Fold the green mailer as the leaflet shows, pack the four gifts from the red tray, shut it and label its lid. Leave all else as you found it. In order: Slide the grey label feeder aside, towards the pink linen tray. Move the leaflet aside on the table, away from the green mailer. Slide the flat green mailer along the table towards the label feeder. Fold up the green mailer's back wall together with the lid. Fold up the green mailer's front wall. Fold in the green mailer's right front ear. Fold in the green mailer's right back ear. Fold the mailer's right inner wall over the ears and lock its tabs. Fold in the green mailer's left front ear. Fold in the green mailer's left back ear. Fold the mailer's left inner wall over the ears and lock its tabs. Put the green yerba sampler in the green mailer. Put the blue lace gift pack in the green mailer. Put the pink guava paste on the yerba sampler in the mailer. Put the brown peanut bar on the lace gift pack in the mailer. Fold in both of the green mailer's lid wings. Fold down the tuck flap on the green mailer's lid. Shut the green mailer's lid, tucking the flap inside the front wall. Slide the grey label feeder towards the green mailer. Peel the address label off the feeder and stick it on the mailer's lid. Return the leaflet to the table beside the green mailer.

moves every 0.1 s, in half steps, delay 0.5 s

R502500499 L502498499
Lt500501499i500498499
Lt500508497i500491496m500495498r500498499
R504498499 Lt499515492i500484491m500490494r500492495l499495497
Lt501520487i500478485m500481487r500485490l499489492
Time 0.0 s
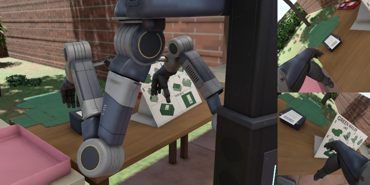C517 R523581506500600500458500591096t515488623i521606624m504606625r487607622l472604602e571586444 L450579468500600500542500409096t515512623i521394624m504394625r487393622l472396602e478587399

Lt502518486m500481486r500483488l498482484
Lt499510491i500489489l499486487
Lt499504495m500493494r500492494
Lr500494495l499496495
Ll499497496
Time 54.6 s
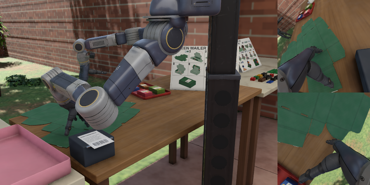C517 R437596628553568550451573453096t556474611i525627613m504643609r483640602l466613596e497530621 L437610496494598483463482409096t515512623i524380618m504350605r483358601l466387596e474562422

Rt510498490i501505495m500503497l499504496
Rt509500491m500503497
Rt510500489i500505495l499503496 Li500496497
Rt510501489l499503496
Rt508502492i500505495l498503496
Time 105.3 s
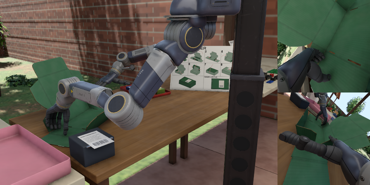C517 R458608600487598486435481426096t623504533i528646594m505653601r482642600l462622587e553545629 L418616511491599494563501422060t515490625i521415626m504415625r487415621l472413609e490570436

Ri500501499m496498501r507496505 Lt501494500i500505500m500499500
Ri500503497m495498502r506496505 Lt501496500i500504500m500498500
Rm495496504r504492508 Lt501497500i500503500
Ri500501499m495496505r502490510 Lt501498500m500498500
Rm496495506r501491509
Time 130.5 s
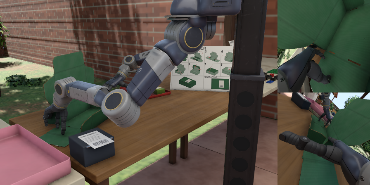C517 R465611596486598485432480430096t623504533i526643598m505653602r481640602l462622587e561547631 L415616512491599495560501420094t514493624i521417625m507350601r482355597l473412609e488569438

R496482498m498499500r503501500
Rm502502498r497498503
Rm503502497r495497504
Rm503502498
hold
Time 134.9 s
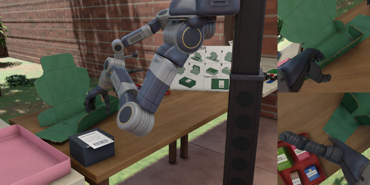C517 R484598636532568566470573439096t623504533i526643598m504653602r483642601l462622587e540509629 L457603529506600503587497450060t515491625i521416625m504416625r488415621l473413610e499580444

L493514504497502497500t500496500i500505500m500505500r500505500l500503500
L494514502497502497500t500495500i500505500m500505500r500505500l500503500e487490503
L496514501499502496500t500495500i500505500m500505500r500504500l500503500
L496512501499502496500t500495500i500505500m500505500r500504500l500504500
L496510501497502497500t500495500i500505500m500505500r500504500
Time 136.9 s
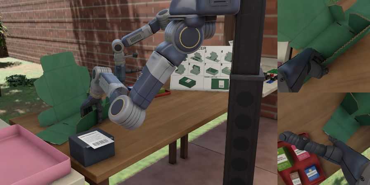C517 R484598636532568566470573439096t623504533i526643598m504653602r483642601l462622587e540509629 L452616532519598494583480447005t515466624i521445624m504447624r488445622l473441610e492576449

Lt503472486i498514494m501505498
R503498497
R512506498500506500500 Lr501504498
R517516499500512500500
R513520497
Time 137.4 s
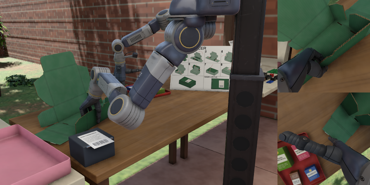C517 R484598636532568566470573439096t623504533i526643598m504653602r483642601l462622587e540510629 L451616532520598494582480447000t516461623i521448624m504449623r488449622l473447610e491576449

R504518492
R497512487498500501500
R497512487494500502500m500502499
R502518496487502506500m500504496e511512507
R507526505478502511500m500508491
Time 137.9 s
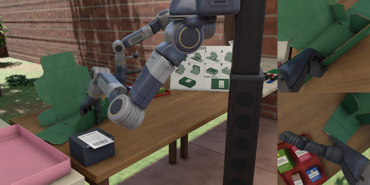C517 R486601636535568564467573440096t623504533i526643598m504653602r483642601l462622587e541511629 L451616532520598494583480448000t518461623i524449624m505449623r488451621l473447610e491576449

R512532511475502513500m500509489 L509516498497502497500
R512534511470502515500m500509488 Lm500505497r500501499
R511536507470504515500m500509488
R510534502472506516500m500508490
R510534497470506517500m500509488 L509516498
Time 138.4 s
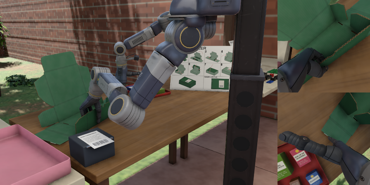C517 R486604635532575558463566435096t623504533i526643598m504650606r483642601l462622587e546514632 L451616532520598494583480447000t518462623i524449624m505449623r488451621l473447610e492576449

R508532494471508519500m499508490e538550502
R507532489473510518500m499506491e534548497
R505530488473510518500m500504494e533552493
R508528488473512520500m500503495e535554492
R508526485474512522500m500499500
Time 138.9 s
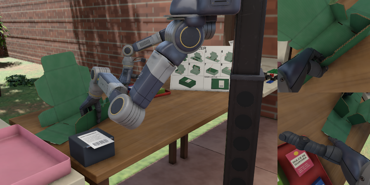C517 R489613638520592532450538422096t623504533i526643598m505653602r483642601l462622587e561528636 L451616532520598493582479447000t518462623i524449624m505449623r488451621l473447610e491576449

R504522481476514521500m501496504
R502514477477514519500m501491510
R499498477483510514500m502493508
R497478481491504508500m502496506
R492452481494500505500m502495506
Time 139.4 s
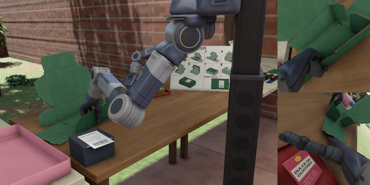C517 R491622635504600505438506422096t623504533i526643598m504658595r483642601l462622587e571542634 L451616532520598493582479447000t518462623i524449624m505449623r488451620l473447610e491576449

R488432479495498504500i500501499m501499502e508470512
R482428473494494505500i501504495m499504496e500468513
R476432465492490506500m499506493e491478508
R467440455491490508500i501504495e483488504
R462450449489490509500i501504494m499502497e476496502
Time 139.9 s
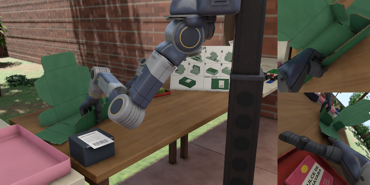C517 R491621630490599489432485428096t623504533i526642599m505649606r483642601l462622587e578548631 L451616532520598493582479447000t518462623i524449624m505449623r488451620l473447610e491576449

R458460438489488509500e469502500
R458470431491490508500i500502497m499503497e465506498
R457478427492492506500i499500500e463508497
R459486430494492505500i499499502e459508495
R467494442497494503500i500498503m500502498
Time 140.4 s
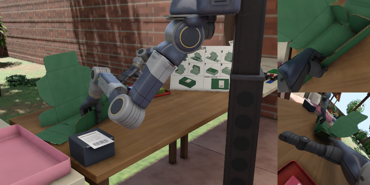C517 R484603620485597482438477425096t623504533i527645596m505652603r483642601l462622587e576542634 L451616532520598493582479447000t518462623i524449624m505449623r488451620l473447610e492576449

R474500454500496500500i500498502
R478506461502496499500i500498503m501500500
R479508463502496499500i500499500m501500499
R482512466503496497500i500502498m502502496e471498496
R484512469i500499501m502502497e475492498
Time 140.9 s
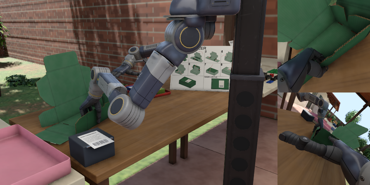C517 R472597602482595473447468422096t623504533i526644596m504654601r483642601l462622587e566544633 L451616532520598493582479447000t518462623i524449624m505449623r488451620l473447610e491576449

R489508478503498500500m503500499e482496497
Ri500499501m502497504e490500498
R499500496i500503497m501495507
hold
Rm500496506
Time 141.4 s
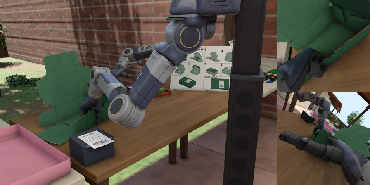C517 R466599592484595474449470419096t623504533i526643598m504655599r483642601l462622587e559544632 L451616532520598493582479447000t518462623i524449624m505449623r488451620l473447610e491576449

Ri500499500m499495506
R500500494503500497500t496494517i498483515m499476518r503475517l505492509
R492494475t480486548i495448527m500441522r504453521l510474520
R483486452506500498500t455485570i495455523m500445518r504457517
R478484437509502495500t427494569
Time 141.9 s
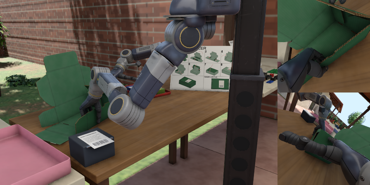C517 R465599590484595474450470419096t623504533i526642599m505654602r483642601l462622587e558544631 L451616532520598493582479447000t518462623i524449624m505449623r488451620l473447610e491576449

R478490437510502494500t410509547i499488502e455468496
R482506447510500494500m501494501r500495500l501495503e452472493
R486522465512500492500m500497500l501500500
R490536479510500494500t490507500m500498500r500496500l501497501
R495538488509500495500t498499500i500497500m500499500
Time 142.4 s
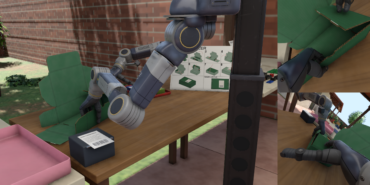C517 R462597584485596476449472419096t594488591i521597624m503601625r487598622l471599605e554541631 L451616532520598493582479447000t518462623i524449624m505449623r488451620l473447610e491576449

R498528494t500511501i500492500m500496500l500498501
R500512497t500523500i500487500m500493500
Rt501524500i500485499m500491500r500491500l500494502
Rt500511499i500490499m500493500r500489500l500489501
R500500500t500486499i500511500m500507501r500502500l500501500
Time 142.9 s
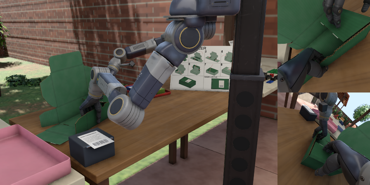C517 R458602574490598485447482417074t516501625i521590625m504590625r487591622l472593607e545538629 L451616532521598493582479447000t518462623i524449624m505449623r488451620l473447610e491576449

Rt499482498i500516500m500510500
Ri500517500m500511500
Rt500495499i500506500m500506500
Rt500501500i500498500
R500500500t500503500
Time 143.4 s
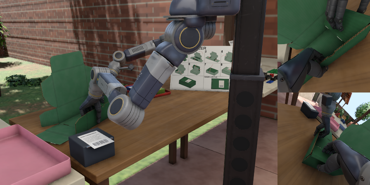C517 R458604574491599487447484417048t515517626i521578625m504582625r488582622l472584610e544538629 L451616532520598493582479447000t518462623i524449624m505449623r488451620l473447610e491576449

Ri500496500m501499500
Rm501498500
Rm501497500
Ri500498500m500497500
R500504500503500497500t500510500i500491500m500492500r500492500l500492501
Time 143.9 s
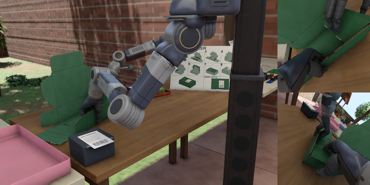C517 R458604573491599487447484417076t515502624i521593625m504594625r487591622l472592608e544538629 L451616532520598493582479447000t518462623i524449624m505449623r488451620l473447610e491576449

R500510500508500494500t500513500i500488500m499488500r500489500l500488501
R498514501512500492500t500513500i500493500m499492500r500489500l500487500
R498516501512500492500t500511500i500503500m500503500r500488500l500490500
R500516503510500494500t500501500i500499500m500501500r500499500l500502500e478482492
R500514503512498495500t500504500i500494500m500497500r500499500l500502500
R500512503512496495500r500499499
R500514503510494497500r500499500
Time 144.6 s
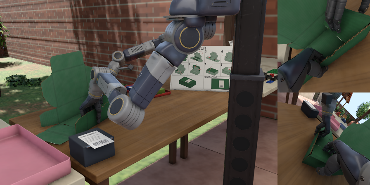C517 R458605574493599489446487417061t515511624i521585625m504589625r487584622l472585609e542537628 L451616532520598493582479447000t518462623i524449624m505449623r488451620l473447610e491576449

R500514503510494497500t501504499i500494499m500496499r500499500l500497500
R501512502510494497500t500504499m500496499r500499500l500497500
R500510503512492498500i500495500m500496500l500497500
R500512503512490498500t500503500i500496500l500498500
R501512504510490499500i500496500m500498500l500498500
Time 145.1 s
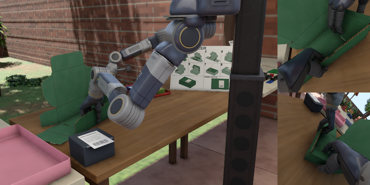C517 R458609575499600500448500415046t515520624i521580625m504584625r488579621l472580609e536533626 L451616532520598493582479447000t518462623i524449624m505449623r488451620l473447610e491576449

R503508503507492499500t500502500i500496500m500498500r500499500l500497500
R503506503504494499500t500502500i500496500m500497500
Rt500502500l500498500
Rt500503500i500497500m500498500l500498500
Ri500496500m500498500r500499500l500498500
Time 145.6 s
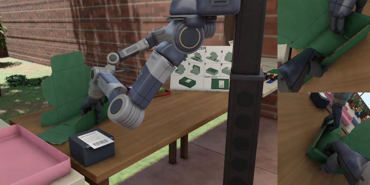C517 R457612576500600509454508412038t515524623i521575625m504579625r488578621l472576609e533531624 L451616532520598493582479447000t518462623i524449624m505449623r488451620l473447610e491576449

Rt500494501i500499500m500496500r500496500l501502500
Rm500497500
hold
R502500499503500500500t500504500i500501500m500495500r500495500l500495500
Rt500505500l500495500
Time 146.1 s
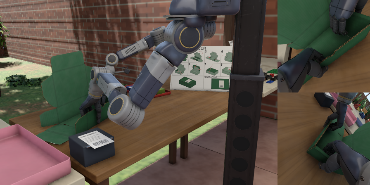C517 R458613576500599513458512410031t515528623i521572625m504576625r488577621l472573609e531531623 L451616532520598493582479447000t518462623i524449624m505449623r488451620l473447610e491576449

R502500499503500500500m500501500r500495500l500495500
R501500502504500499500t500504500m500501500r500495500l500495500
R501500502504500499500t499504500r500495500l500495500
R502500499504500499500r499500500l500495500
R502500499504500499500t500504500r500501500l500495500
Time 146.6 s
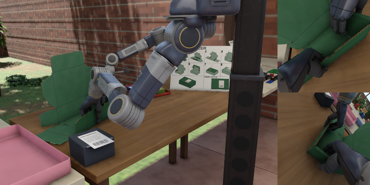C517 R458613576500599514458513410032t515525624i521573625m504571625r488571621l473572609e531531623 L451616532520598493582479447000t518462623i524449624m505449623r488451620l473447610e491576449

Rt501506498i500497499m500498499r500499499l500504500
R502502499504502499500t502518493i500490498m500494498r501496499
Rt503529487i499483496m500490497r500495499
R502500499502500499500t503531486i499483496e495490497
R503500500502500499500m501490497r500495499
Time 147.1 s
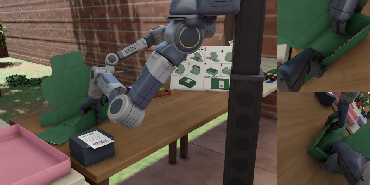C517 R458613576501599517458516411028t515529625i521573625m504572625r487568622l473565609e530529622 L451616532520598493582479447000t518462623i524449624m505449623r488451620l473447610e491576449

R502500499504500499500t504530486i500485496r501495499l500499500
Rt504528487i500486496m501492498r501495499
R498498491503500500500t504526488i500487496l500498500
Rr500496499l500498500
Rt504525489i499489497m500495499l500498500
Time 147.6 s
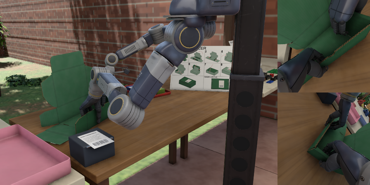C517 R458613577502598519458518411021t515533623i521570624m504570625r487567621l472569609e529528622 L451616532520598493582479447000t518462623i524449624m505449623r488451620l473447610e491576449

Rl500498500
Rt504526488i499490497m500496499r500497500l500498500
Rt504526488i500490497m500496499l500498500
R499496490490500503500m500495499l500498500
R502496493478498508500t504526488i500490497
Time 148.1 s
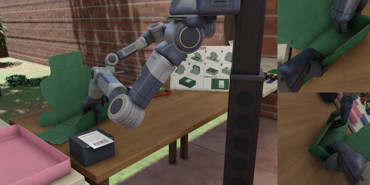C517 R459614578502597522458521412009t515539622i521563623m505563623r488561620l472567609e528526622 L451616532520598493582479447000t518462623i524449624m505449623r488451620l473447610e491576449

R503494497471498512500m500495498r500497499
R504494499469498513500
R503492497475498513500t503524488i499489496
R500492497482498510500m500494497
R499492496487498506500r501495498
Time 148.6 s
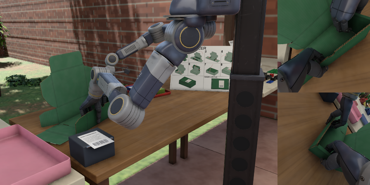C517 R459613578502598520458519411005t515541622i521561623m505561624r488560621l472564609e529527622 L451616532520598493582479447000t518462623i524449624m505449623r488451620l473447610e491576449

R499494496487500506500t503523489i500488496e513520500
R499494496484500509500
R500492497481500508500t503522489r500495498
R499492498481500508500
R499492498482500507500m500493496
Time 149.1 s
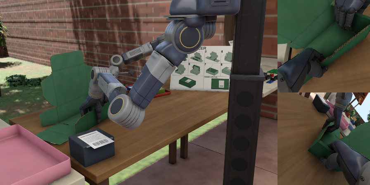C517 R459613579491600497459494409004t515543622i520562624m504561624r488560621l472564609e542541627 L451616532520598493582479447000t518462623i524449624m505449623r488451620l473447610e491576449

R500492500484500509500
R500492500482500510500r501494498l501498500
R498492501482500510500
R500492503484500509500i500490496m500495498r500496498e508518494
R501494504485500507500t502525488r500498499
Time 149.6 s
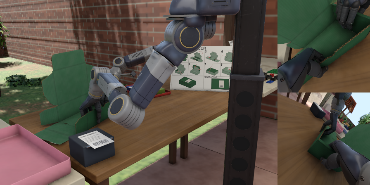C517 R459613579485597483461478411004t515543622i521562624m504561624r488561621l472564609e547548626 L451616532520598493582479447000t518462623i524449624m505449623r488451620l473447610e492576449

R501494504487502506500
R503494503487502506500
Rt501527487i499492498m500497498l500498499
hold
hold
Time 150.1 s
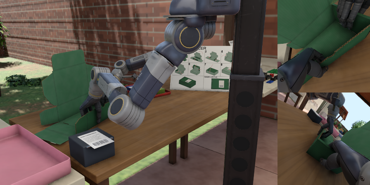C517 R459612579480594471464466413005t516539623i521560623m504559623r488559621l473564609e549553624 L451616532520598494582479447000t518462623i524449624m505449623r488451620l473447610e492576449

R500496500506502498500r500498499l499500500
R499498498519504492500
R498498494528504487500t501528487i500490497m501494498r500496498
R498500491534504484500i500489496m501492497r501495498l501499500e457434511
R497502490538502483500t501525488i500488496e444422502
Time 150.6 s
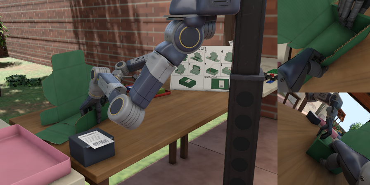C517 R459612579479593469464463414006t516539623i520560623m504559623r488559621l473563609e550554624 L451616532521598493582479447000t518462623i524449624m505449623r488451620l473447610e491576449

R498504488538502483500t501526487e440428491
R498504491532502486500t501527487e443442482
R500506494525502489500i500490497m500494498e456456482
R502506496516502494500t501528486r500497499
hold
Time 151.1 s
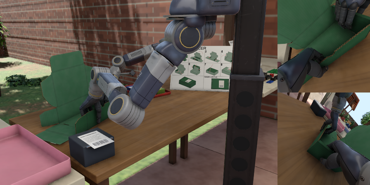C517 R459613579491600497459494409004t516541623i521560624m505559623r488559620l473563609e541539627 L451616532521598493582479447000t518462623i524449624m505449623r488451620l473447610e491576449

hold
R503504500490498503500
R503502500480498507500
R503500500476498509500
R503500500479498510500
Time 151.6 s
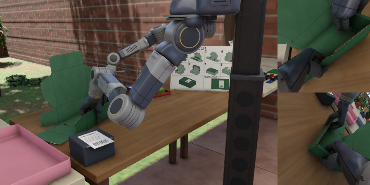C517 R459613578499599517457515411004t516540624i521559624m504558622r488557620l473563609e532528624 L451616532521598493582479447000t518462623i524449624m505449623r488451620l473447610e491576449

R502498499484498509500
R502498499487498506500
R502498499487500506500
R502498499485500507500
R502498499484498506500e517526499
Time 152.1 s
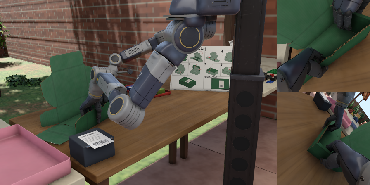C517 R459613578493600502458499409004t516540624i522559624m504559623r488558620l473563609e539537626 L451616532521598493582479447000t518462623i524449624m505449623r488451620l473447610e491576449

R502496499482498507500
R502496499482498507500t500527487i499490496m500493497r500495498
R502494499482500510500
R503496500482500510500
R501494502484500509500
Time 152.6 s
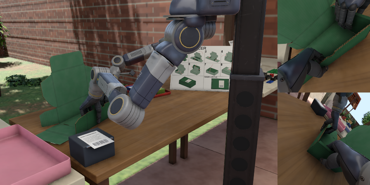C517 R459613579488599490460486410004t516540623i522560624m504559623r488559620l473563609e543543627 L451616532521598493582479447000t518462623i524449624m505449623r488451620l473447610e491576449

R501494502485500507500
R501494502485500507500
R501494502487500506500
R500496503487500506500
Re500508494
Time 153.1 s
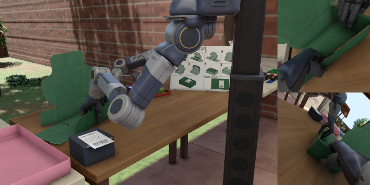C517 R459612579481595475463469413004t515540623i521560624m504560624r487559621l473563609e549552625 L451616532520598493582479447000t518462623i524449624m505449623r488451620l473447610e491576449

hold
R501496502
Ri499491497r501494497
R501496502495500504500
R500496500507500499500
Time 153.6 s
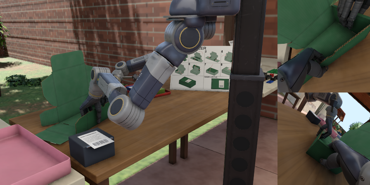C517 R459612579479593468464463415006t515539624i521560624m504559624r487559621l473564609e550554624 L451616532520598494582479447000t518462623i524449624m505449623r488451620l473447610e491576449

R499498498518502493500
R498500494527504488500
R498500491535504486500i500489497m501491495e461430512
R498502488540502482500e444422502
R498506491540502482500e438428489
R499506493532502486500t500528486r501495498e447440484
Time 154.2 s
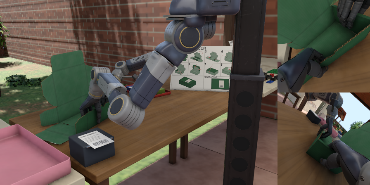C517 R459612579481595474463469413005t515540624i521560624m504559624r488559621l473563609e548550625 L451616532520598493582479447000t518462623i524449624m505449623r488451620l473447610e491576449

R500508494525502489500i499491497r501496498
R500508497515502493500m500493497
hold
Rt501529486m500493498r500498499
hold
